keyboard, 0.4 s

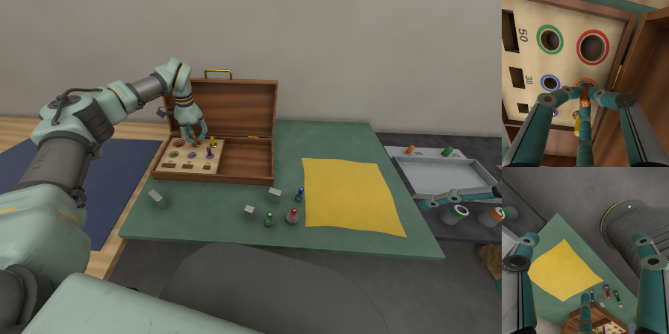R 400 331 139, -1 100 0, -96 -1 -26, 142, tips 0 -82 147, 71 41 147, -71 41 147. L -216 479 577, -1 100 1, -59 -1 81, 12, tips 0 13 146, 13 -7 147, -12 -7 146. Base. Head 15 48. Camera 1388, 0 75 67, 100 0 0

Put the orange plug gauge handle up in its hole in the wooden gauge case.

R> a1 L> d20 r42 s12 z24 thumb 0 13 0 index 11 -6 0 middle -9 -5 1
